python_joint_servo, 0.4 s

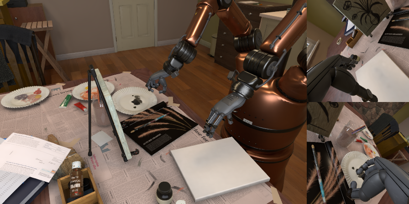R joints -18 46 -6 91 -72 48 113, 596 -132 865, 8 5 -100, 66 -75 2, 13, tips 14 20 90, 15 55 91, 6 36 62, -9 34 55. L joints -22 30 -31 105 -5 10 -2, 557 208 902, 0 0 -100, -100 0 0, 81, tips 13 10 103, 18 -89 104, 3 -89 105, -11 -90 102. Torso joints 14. Camera 977 580 1315, -39 -76 -52, -88 47 -1
right.servo_j([-0.307, 0.796, -0.103, 1.591, -1.254, 0.830, 1.968])
right.gripper.move(0.013)
right.move_thumb(0.014, 0.020, 0.090)
right.move_index(0.015, 0.055, 0.091)
right.move_middle(0.006, 0.036, 0.062)
right.move_ring(-0.009, 0.034, 0.055)
left.servo_j([-0.387, 0.524, -0.544, 1.840, -0.087, 0.168, -0.041])
left.gripper.move(0.081)
left.move_thumb(0.013, 0.010, 0.103)
left.move_index(0.018, -0.089, 0.104)
left.move_middle(0.003, -0.089, 0.105)
left.move_ring(-0.011, -0.090, 0.102)
torso.move(0.014)

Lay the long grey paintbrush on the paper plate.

right.servo_j([-0.341, 1.054, -0.105, 1.241, -1.085, 1.051, 2.100])
right.move_thumb(0.014, 0.021, 0.090)
right.move_index(0.014, 0.057, 0.091)
right.move_middle(0.005, 0.036, 0.062)
right.move_ring(-0.009, 0.034, 0.056)
left.servo_j([-0.386, 0.524, -0.542, 1.839, -0.086, 0.168, -0.041])
